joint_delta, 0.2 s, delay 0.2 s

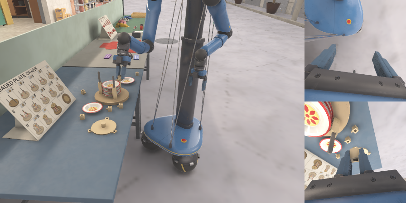R joints -17 14 104 5 -94 -7, 565 -48 192, 36 19 -91, -43 90 2, 22. L joints 1 -54 134 0 -80 -1, 115 216 62, 0 0 -100, 0 100 0, 94. Torso joints 717. Base. Camera 1274 859 681, -64 -58 -50, -68 73 1

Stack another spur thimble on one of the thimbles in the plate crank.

R575433704487364529495 L499500500500500501500 B500500500
